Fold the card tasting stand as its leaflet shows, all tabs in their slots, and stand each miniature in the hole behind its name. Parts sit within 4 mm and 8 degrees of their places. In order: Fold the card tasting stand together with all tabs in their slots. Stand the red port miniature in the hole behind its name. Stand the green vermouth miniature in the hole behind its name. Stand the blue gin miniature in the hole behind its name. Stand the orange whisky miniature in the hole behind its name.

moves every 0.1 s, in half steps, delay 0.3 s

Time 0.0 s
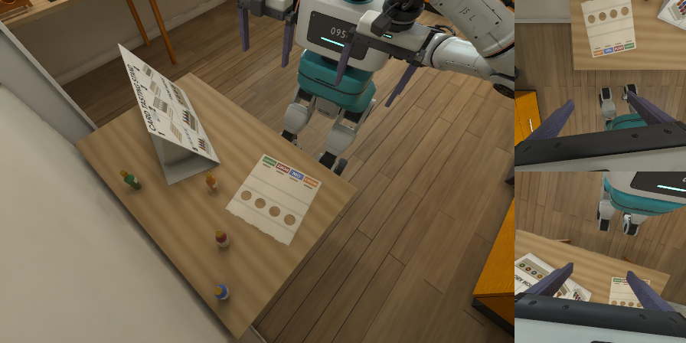C560 R506609415500600500583500445128e460576463 L570608375500600500417500555128e633575353

hold
B505500506
B518500521
B534501537
B543502547
R500502496 B541502546
L503500501 B529501534
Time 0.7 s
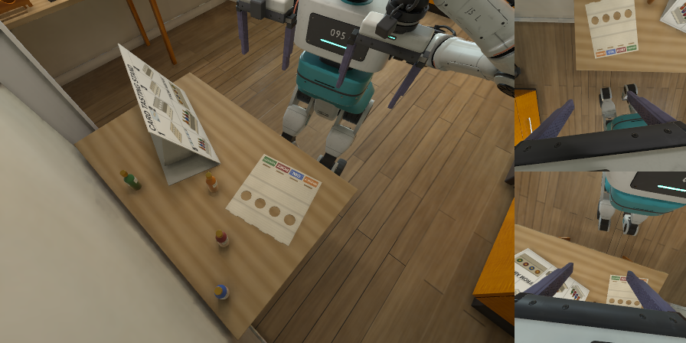C560 R505609404500600499586500450128e456576450 L571608369500600500414500550128e636575350

R502498504 B513500515
L500498504
hold
hold
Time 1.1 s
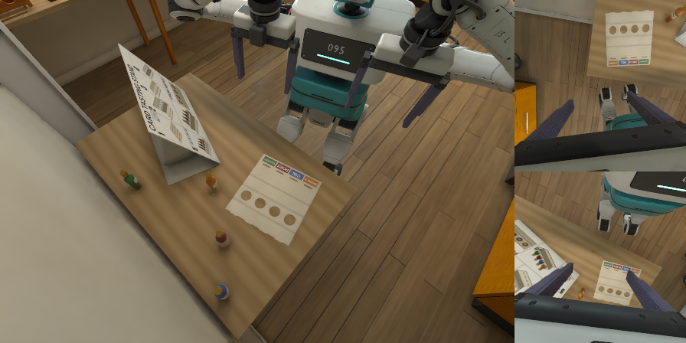C560 R506610384500600501591500459128e452576425 L575609355500600501409500541128e641576345

hold
hold
hold
R499504494500504500460 L491506500498500501482
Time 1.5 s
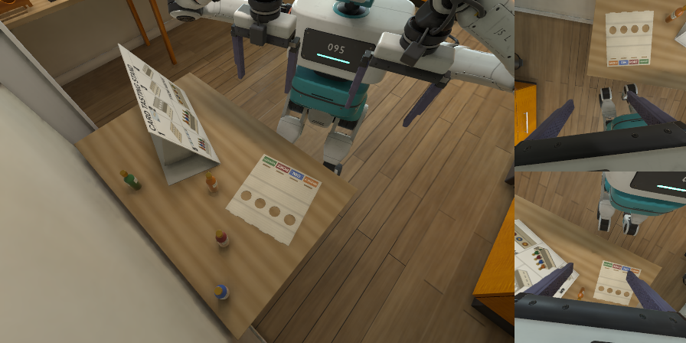C560 R506610386500600500591500459128e452576426 L575609356500600500409500541128e641576345

R496512484498510501460e502492504 L480516501495502503500e497492504
R496522469498518501460e503482510 L463530503491502504500e497480508
R494528456496526502500e508474512 L448542503487502509500e490474512
R490536445496532502500e512474507 L432554502483504511500e475484503
R490542438494536501500e512486496 L423562502479504512500
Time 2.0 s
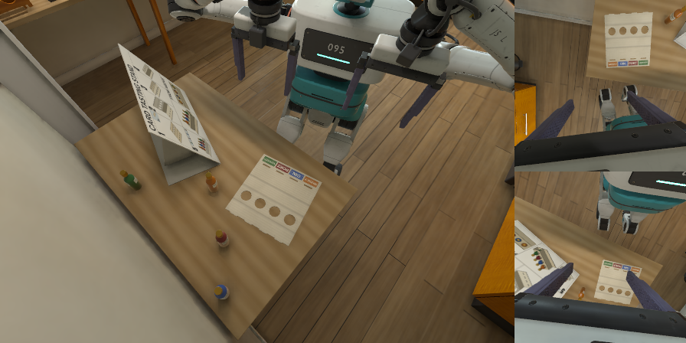C560 R505612382500600500588500452128e453575427 L570612357498600496409500542110e640573346

R489544436494536501500e510500484 L417566503479504512500
R489544436494538501500 L417566503479504512500
R490542434492538502460 L419566502479506512500
R490544434492538502460 L419568504479506512500e428522489
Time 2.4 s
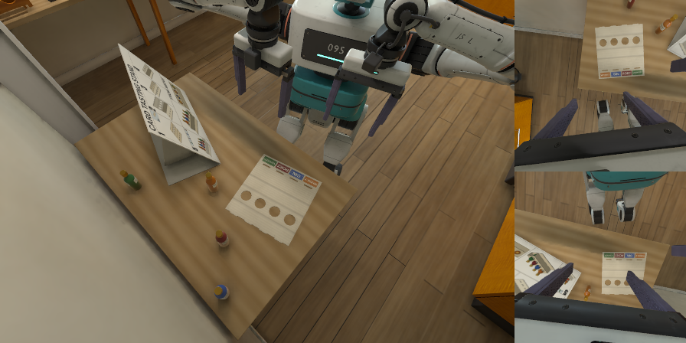C560 R503620371498600497574500433120e456571425 L557623357491598484410499544110e631571345

R489544436493538499460 L425574506481504512500
R489544436493538499460 L433580504483504511500
R490542436493538499470 L444584503485504510500
R490544436493536499500 L453588503487502509500
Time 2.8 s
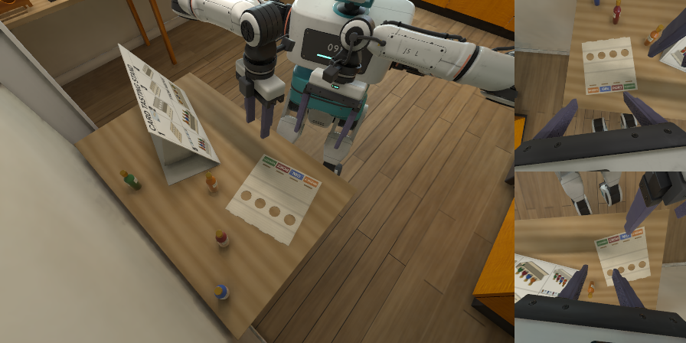C560 R501629357496600494552497415039e459574419 L539638358483594470412499548110e615575343

R490544436491536500500 L462586503490502507500
R490544436491538500500 L471578501493502504500
R490542436492538497500 L480564501495502503500e467530501
R489544436492538497500 L485550501e478524500
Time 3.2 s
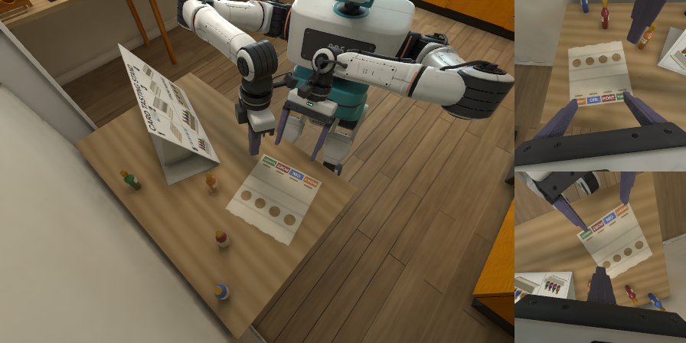C560 R498640341494599491523492403000e463579411 L527659359477589460413500549110e602583343

R489546436492538497500 L489534501497500504500e485518501
R490550434490536498500 L496520500
R490554436490536498500 L498508501
R490558436492536497500 L500502500
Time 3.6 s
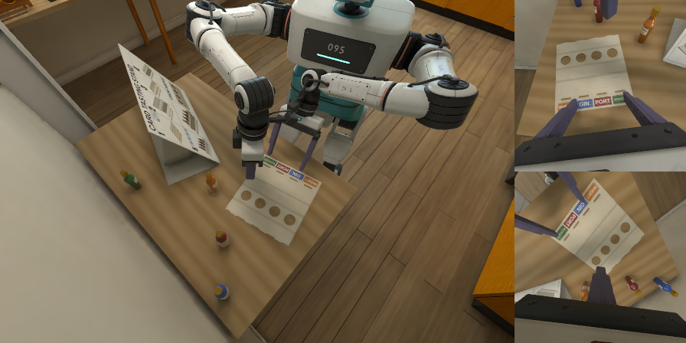C560 R496650327493599488494487401000e469584404 L523670359475587457413500550110e596589343

R490562440492534497500
R491560446492532497500
R494552456492526497500
R496544464493520499500
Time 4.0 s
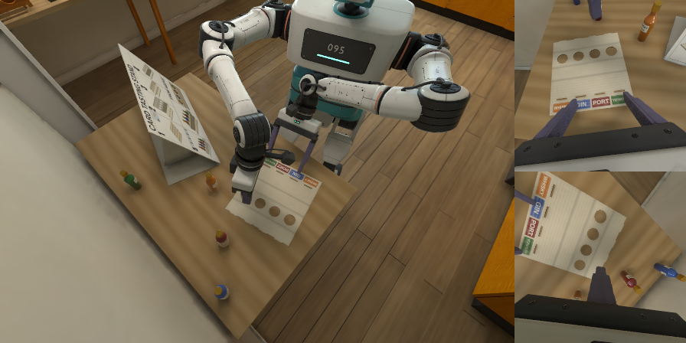C560 R494660315491599485470483406000e478593396 L523671359475587457413500550110e595589343

R497532475496514500500
R497520486497508499500
R498508492
hold
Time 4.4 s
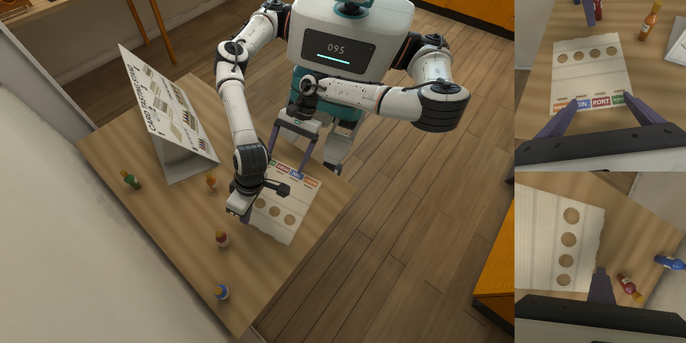C560 R492671306490598483453480414000e486601391 L523671359475587457413500550110e595589343

hold
hold
hold
R502508504 L500510500
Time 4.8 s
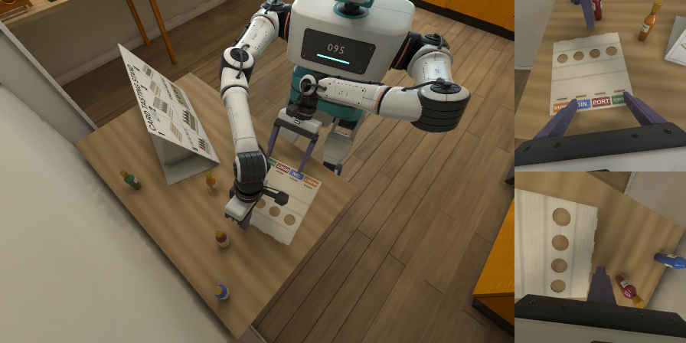C560 R492673304490598482451479415000e487602391 L523671359475587457413500550110e595589343

R501516506 L497522499
R500522504 L497528499
R501522502 L499526498
R501518502 L501526502500502500500
R501514502 L500524500
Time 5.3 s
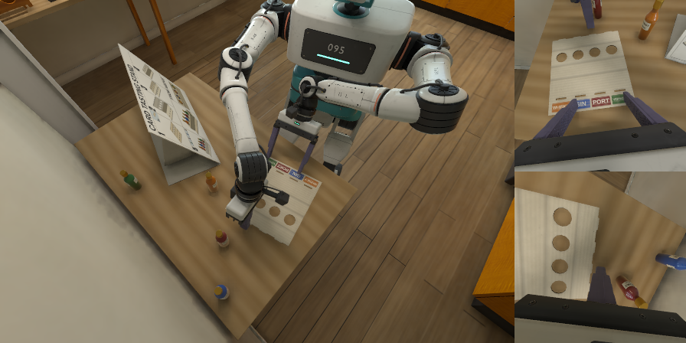C560 R492675305490598482451479415000e485602391 L523675359475587457413500550110e594592343

R504510507 L500526500
R506502513 L499530498
R506482513500500500500 L497530495
R507464514500500500500 L496530493
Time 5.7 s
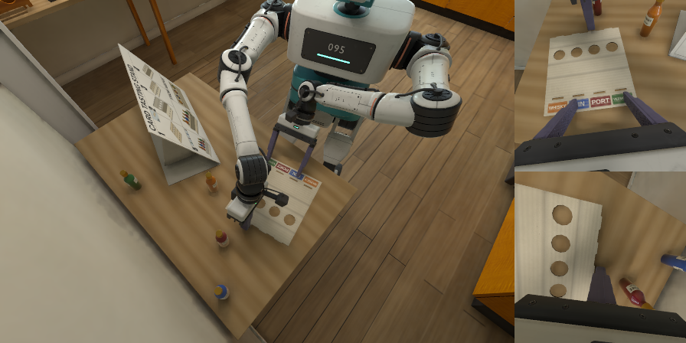C560 R493679306489598482451479415000e484604391 L523677358474586456413500550110e594593343

R514462524 L495530489
R521472539 L494530487
R529488550513500494500
R530504552522500489500 L496530491
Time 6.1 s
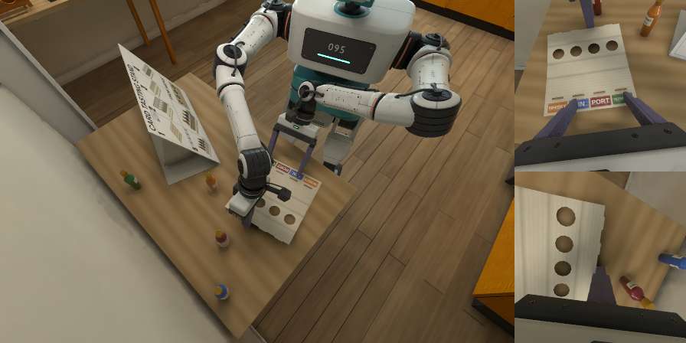C560 R493672307488597478451475416000e480598394 L523677358475586456413500550110e594593343

R521540534527498487500 L496530493
R504556509526500485500 L498530496
R504516509522500487500
R512452519517500489500 L499530498
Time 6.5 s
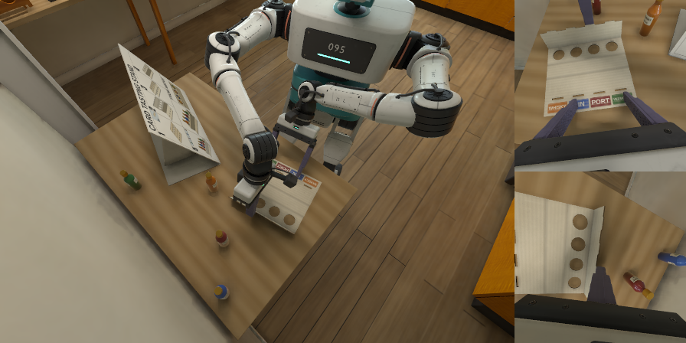C560 R497668315491598484451482415000e479597395 L523677358474586456414500550110e594594343

R517426525513500491500
R520432530514500493500 L500530500
R528440547514500493500
R536446558512500492540
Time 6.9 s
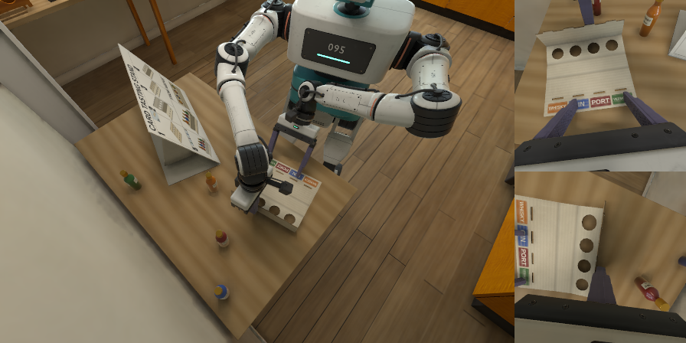C560 R499666318499600498449498414000e484597392 L523677358474586456414500550110e594594343

R526468543508498494540
R509492513505500497540
R500504500504500498540
R499508498502500499540
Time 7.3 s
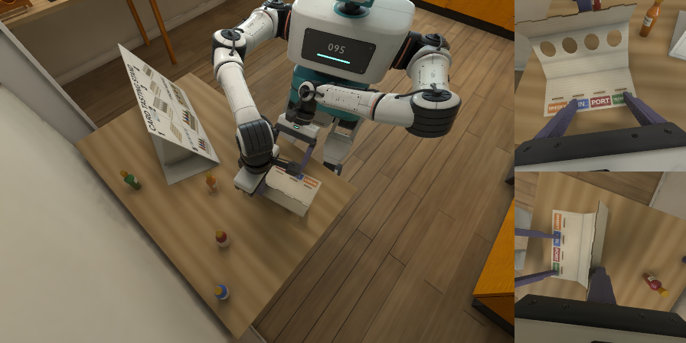C560 R505653328504600506450507414000e480590395 L523677358474586455414500550110e594594343

R499508498500500500540
R499508498500500500527
R498508496
hold
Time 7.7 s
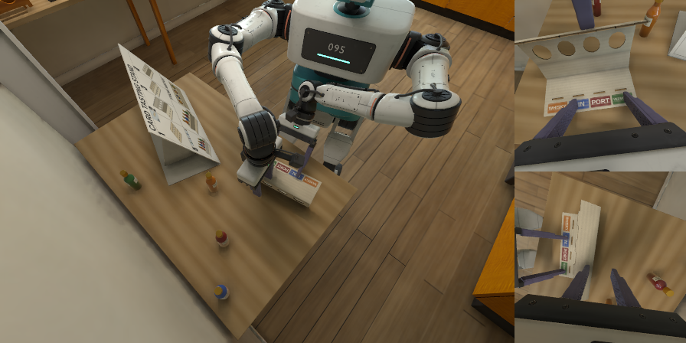C560 R506652329504600508450509414072e480590395 L523677358474586455414500550110e594594343

hold
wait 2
R512526521502500499500
R526544543503500496500
R525556541503500496500 L500528500
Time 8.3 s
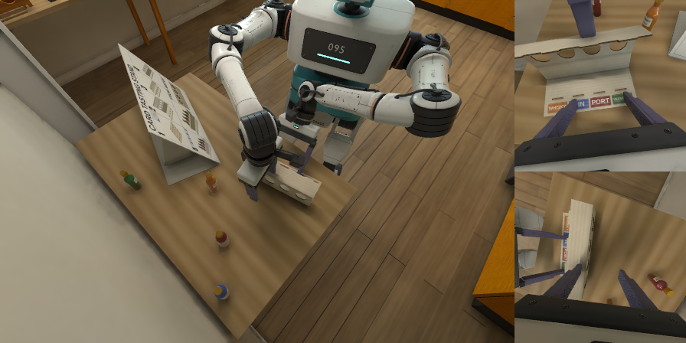C560 R506652329504600508450509414088e480590395 L523677358474586455414500550110e594594343

R517562530504500498500 L500526500
R514558524507500496500 L500524500e497506499
R514552524509502496500 L500522500e495500503
R517542530 L500520500e495504503
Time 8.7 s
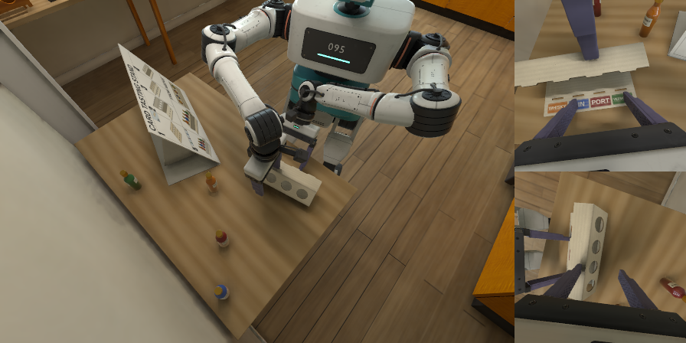C560 R511660337506599511451512414088e474593398 L523677358474586455414500550110e594594343

R519532533498500501500 Le497510499
R512516523
hold
R499504498
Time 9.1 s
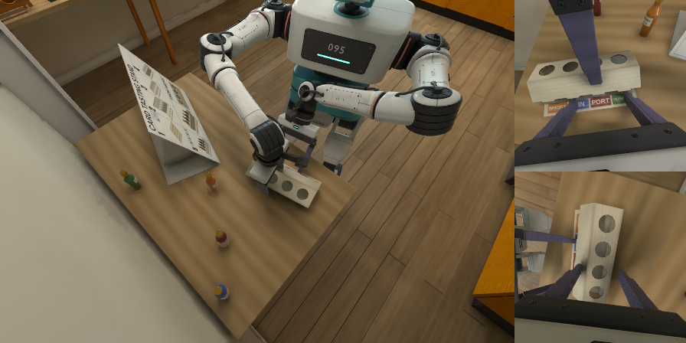C560 R514669344508599515450517415088e471597399 L523677358474586456414500550110e594592343

R498504496500500500490
R499504498500500500490
R499502498500500500473
hold
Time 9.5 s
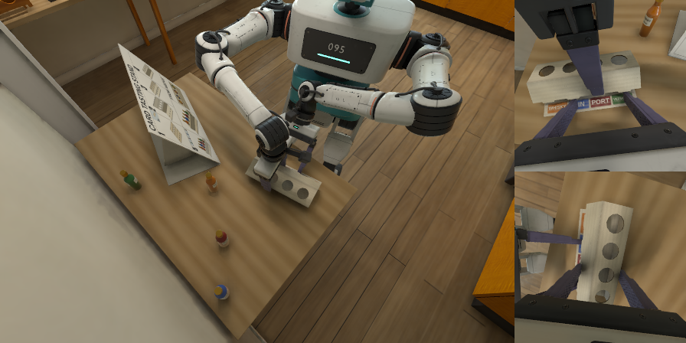C560 R516670346508599514451516415088e470597400 L523677358474586456414500550110e594593343

hold
hold
hold
hold
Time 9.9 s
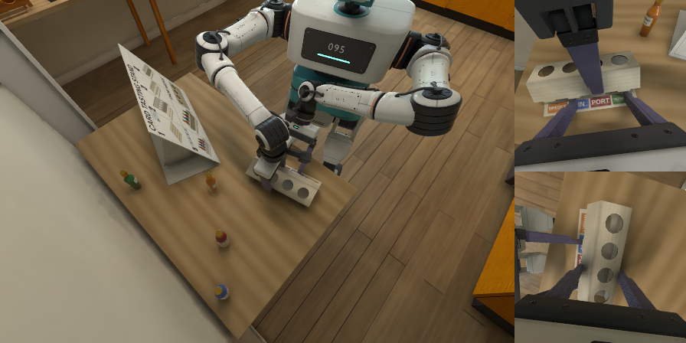C560 R515670346507599513450515414065e470597400 L523677358474586456414500550110e594592343

R501506502502500499496
hold
hold
R506502513491500504500
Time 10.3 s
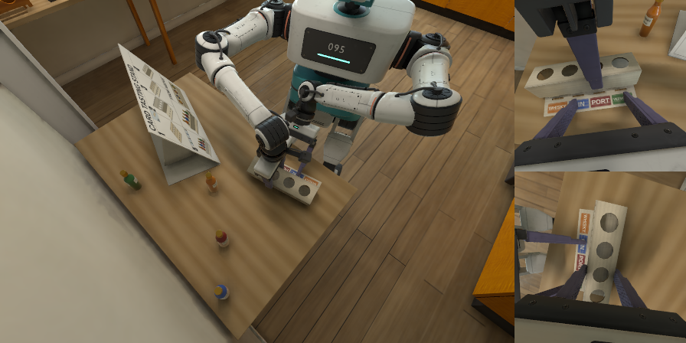C560 R515670346507599513450515414063e470596400 L523677358474586456414500550110e594593343

R513504522483500511500
R512524519482500509500
R505546511487500506500
R501546502496500502500
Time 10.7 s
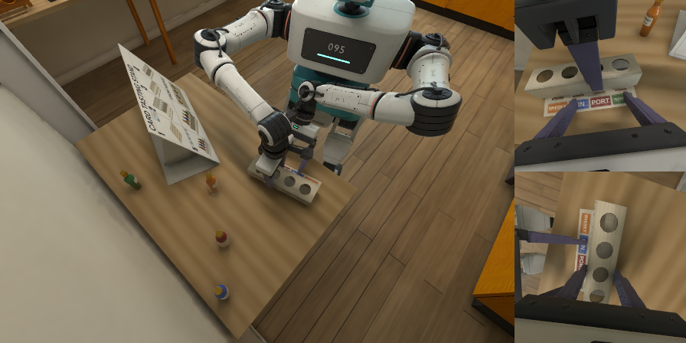C560 R516670348503600506450506414063e468594402 L523677358474586456414500550110e594592343

R496532497501500502500e504506496
R496522496
hold
hold
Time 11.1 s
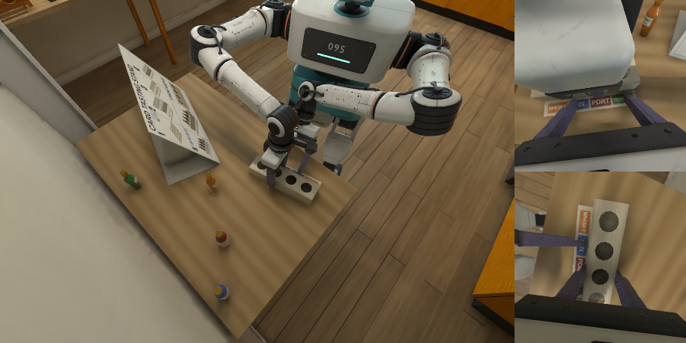C560 R517675348500600499450499414063e466595402 L523677358474586456414500550110e594593343

hold
R499502498
hold
hold
hold
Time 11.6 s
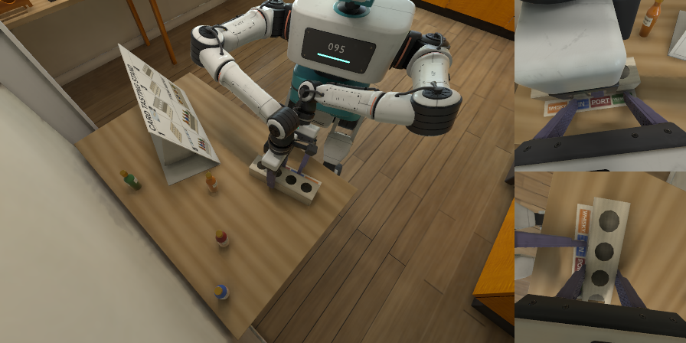C560 R517676348499600499450498414063e467595402 L523677358474586456414500550110e594593343

R499502498500500500517
hold
hold
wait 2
R497496499 L503512501
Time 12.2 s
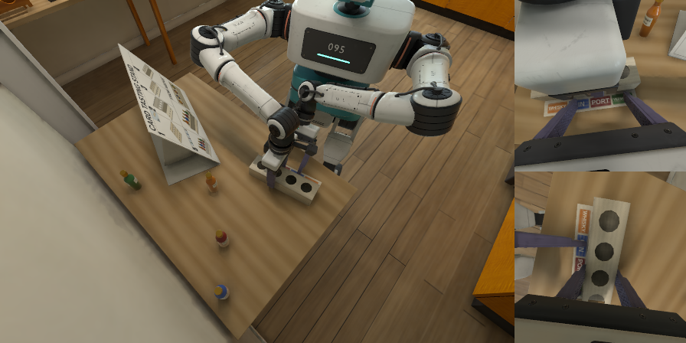C560 R517676348499600499450498414077e467595402 L523677358474586456414500550110e594593343

R496488497 L504500504
R497462499 L508474512
R500434500 L510442515
R501410502 L510416520
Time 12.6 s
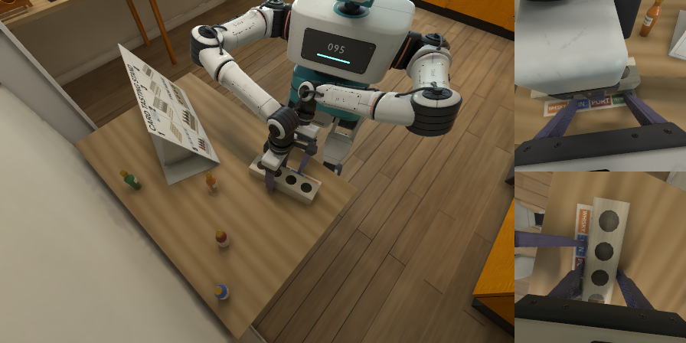C560 R516675348499600499450498414080e467594403 L523677359475586456414500550110e594592343

R499400503500500500460 L512404521500500500460e515444513
R479406504502502499500 L509402513501502497460e521442512
R451424504502506499500 L502406499503506496460e526452512
R422456505502510499500 L483436466504516494500
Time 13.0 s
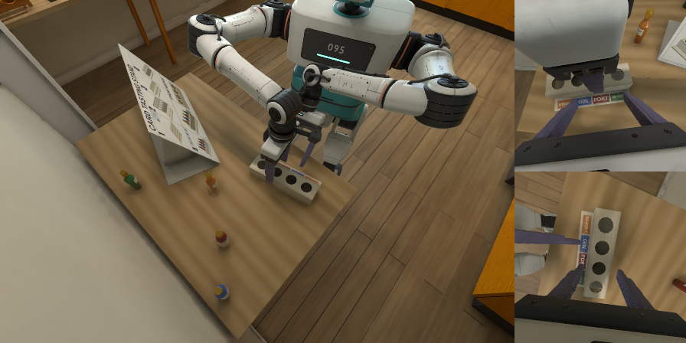C560 R516657348499600498450498414080e467586405 L525660363474586457414500551110e597583344

R402484506502514499500 L465472430505526491460
R398502506502514499500 L456496410506530490469
R405510507503512501500 L454502407507530492500
R423512507501510502500 L454502407505530493500
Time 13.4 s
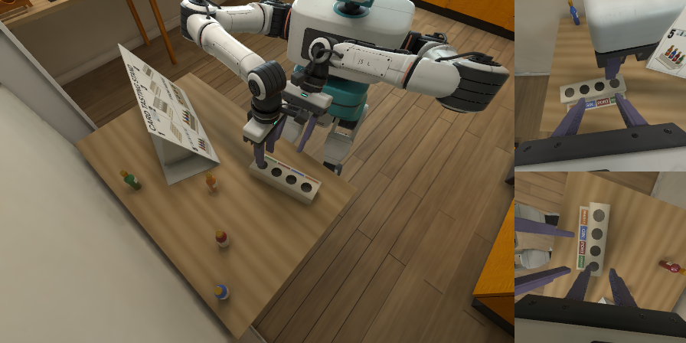C560 R501645349500600499444499417040e460582412 L522646356474589462420502560051e604578344

R442514504500508500500 L454502407504532496500e492526493
R459514503500506500500 L452502408504532496500e483524497
R476510501 L452502408503532496500e467528501
R489506501 L455504413504530498500e460528504
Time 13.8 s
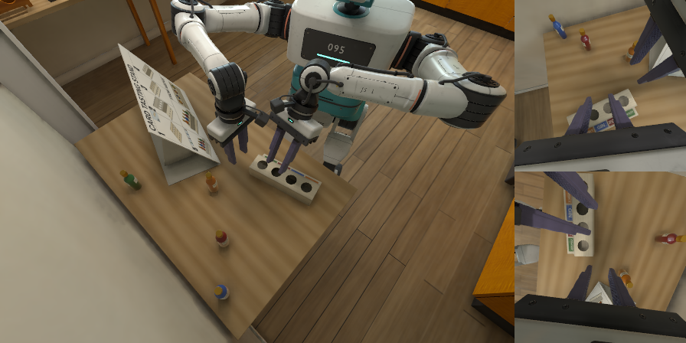C560 R483648351501600500437500422040e453585419 L511646333471593475439502579039e605585341

L461504421504528498500
L468506435502522499500
R500500500 L473510451500518500500
L480510465498512501500
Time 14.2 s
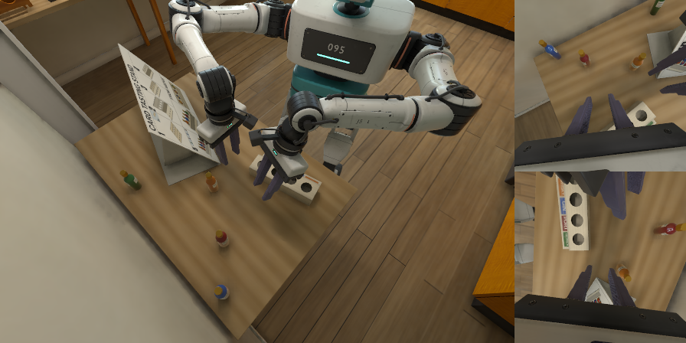C560 R481649351500600500436500423040e452586420 L503646317470594484456500590039e597591342

L488508479498506501500
L493504490
hold
hold
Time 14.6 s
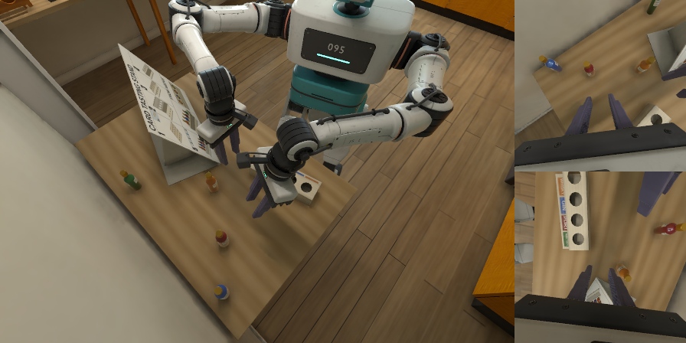C560 R481649351500600500436500423040e452586420 L499648309468594488465500594039e589594345

hold
hold
L500500500500502500500 B507500496
B522500489
B536499482
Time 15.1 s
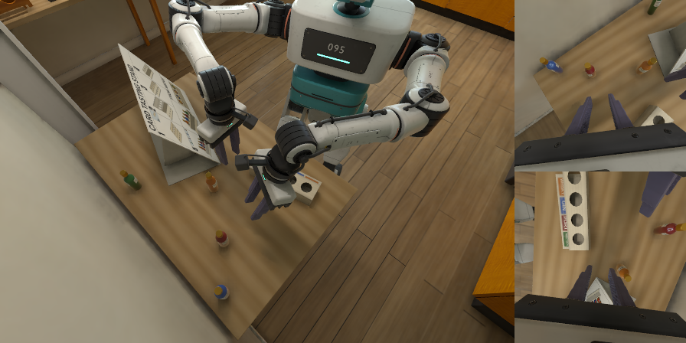C560 R481649351500600500436500423040e452586420 L499648308468594488465500594039e589594345

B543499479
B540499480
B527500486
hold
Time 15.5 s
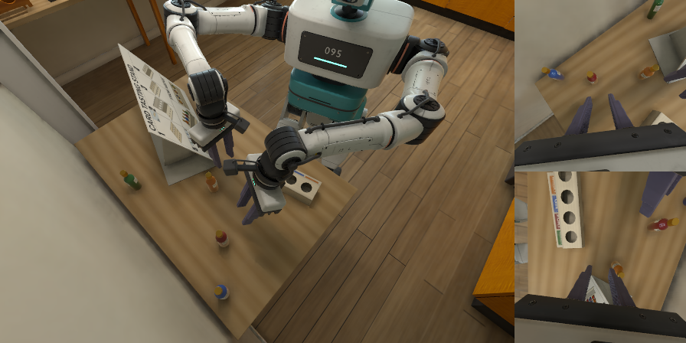C560 R472649345500600500434500425040e445586414 L488648301468594489469500595039e578595332

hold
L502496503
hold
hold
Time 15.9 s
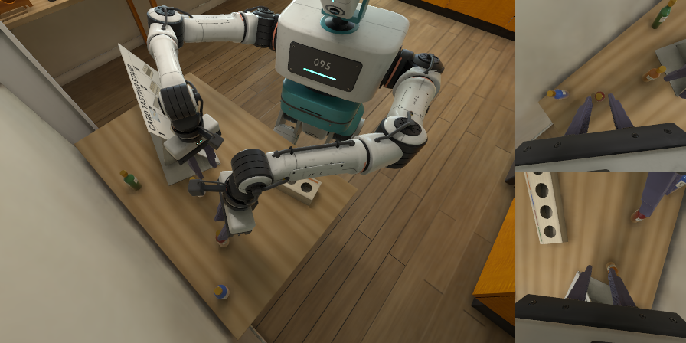C560 R464649339500600500431500428040e441586411 L479648296468594491472500596039e572595326

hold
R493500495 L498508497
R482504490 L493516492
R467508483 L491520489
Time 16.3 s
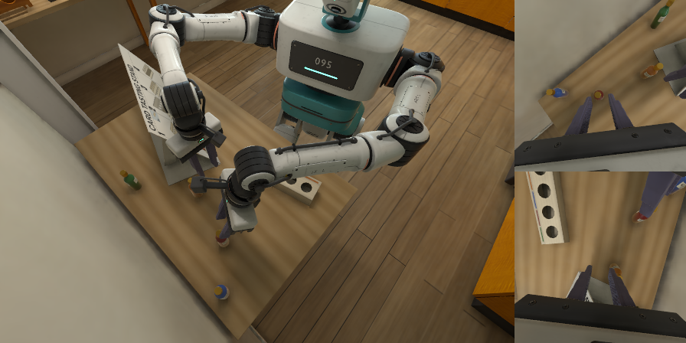C560 R465649340500600500431500427040e441586411 L480648296467594490472500596039e573595326

R456508477 L492520491500498500500
R455506475 L491524493
R462506478 L490528494
R473504486 L491528496
